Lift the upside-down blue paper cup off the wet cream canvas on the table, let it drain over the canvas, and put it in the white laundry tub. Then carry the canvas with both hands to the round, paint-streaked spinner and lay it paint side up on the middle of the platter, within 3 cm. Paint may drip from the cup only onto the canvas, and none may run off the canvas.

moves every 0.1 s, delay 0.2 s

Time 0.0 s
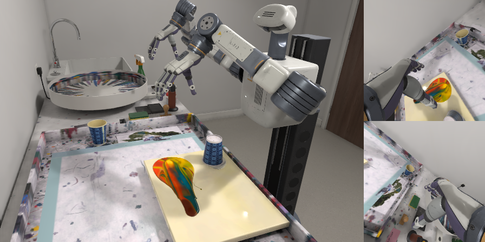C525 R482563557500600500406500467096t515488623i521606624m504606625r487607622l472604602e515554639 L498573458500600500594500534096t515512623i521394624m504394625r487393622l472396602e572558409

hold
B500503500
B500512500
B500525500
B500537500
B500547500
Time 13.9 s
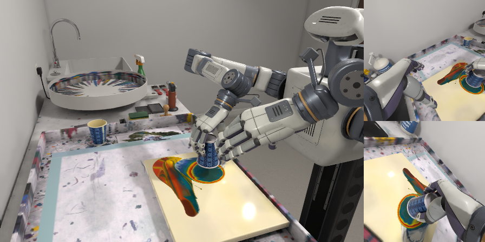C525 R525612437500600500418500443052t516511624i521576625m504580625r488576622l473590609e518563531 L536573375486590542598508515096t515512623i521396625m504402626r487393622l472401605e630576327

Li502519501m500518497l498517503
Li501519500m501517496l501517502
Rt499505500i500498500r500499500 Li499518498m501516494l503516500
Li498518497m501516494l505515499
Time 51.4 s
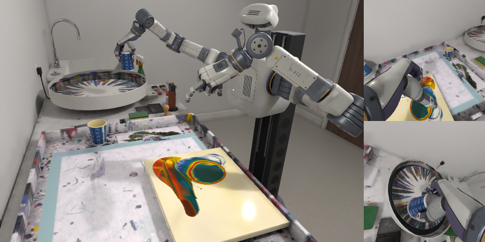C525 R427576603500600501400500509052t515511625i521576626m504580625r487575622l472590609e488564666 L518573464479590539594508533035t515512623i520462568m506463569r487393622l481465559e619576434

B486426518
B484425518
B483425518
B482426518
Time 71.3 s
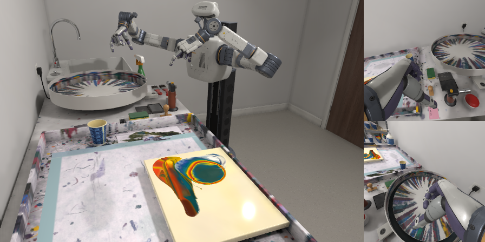C525 R417573652530590467439492421030t515488623i519530589m505537569r488607622l484528575e425570760 L499573574471590533585508552035t515512623i520462568m506463569r487393622l481465559e605576565

Ri500501495l499501496 L501500500 B526565483
Ri500501495l499501496 B525567483
Ri500501495l499501496 B525568483
Ri500501495l499502496 B525569483
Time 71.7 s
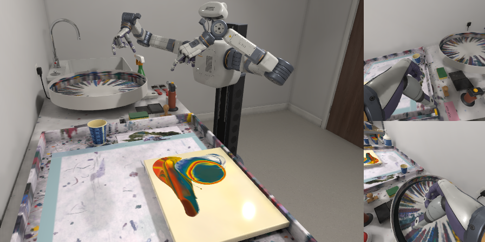C525 R424573630528590466435492425031t515488623i519531583m505537569r488607622l483530569e439570738 L503573548473590535588508547035t515512623i520462568m506463569r487393622l481465559e608576534

Ri500502496l499502496 B524571482
Ri500502496l499502496 B523572481
Ri500502496l499502496 B522573481
Ri501502496l499502496 B522573482
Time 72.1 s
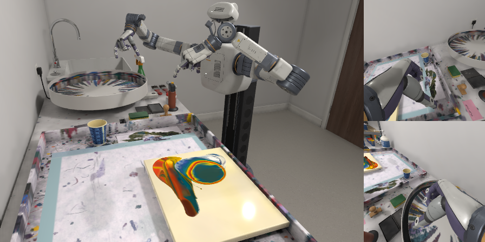C525 R433573607526590465431492428032t515488623i519533576m505537569r488607622l482532564e453570714 L507573521475590536590508542035t515512623i520462568m506463569r487393622l481465559e611576501

Ri501502496l499502497 B521574482
Ri500502496 B519575482
Ri500503496l500501499 B518574482
B518574481
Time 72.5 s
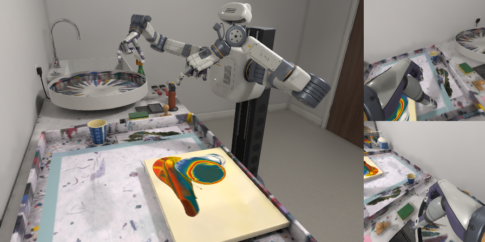C525 R444573581524590463426492433034t515488623i520536570m505537569r488607622l480535559e469570690 L513573490477590538593508537035t515512623i520462568m506463569r487393622l481465559e615576468

B516573481
B515572482
B514572483
B512571483
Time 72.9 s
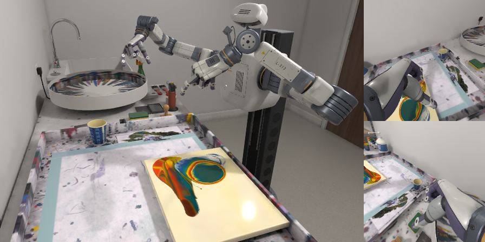C525 R452573561522590462423492436035t515488623i520538568m505537569r488607622l481535559e484570665 L516573467479590539594508532035t515512623i520462568m506463569r487393622l481465559e617576436

B511569483
B510567483
B509566484
B508564484
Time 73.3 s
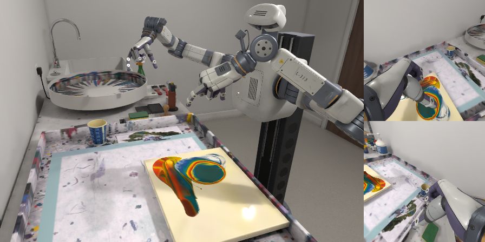C525 R462573540520590461420492440035t515488623i520538568m505537569r488607622l481535559e499570642 L521573443481590540596508527035t515512623i520462568m506463569r487393622l481465559e620576406

B507562485
B506560485
B505556486
B504554487
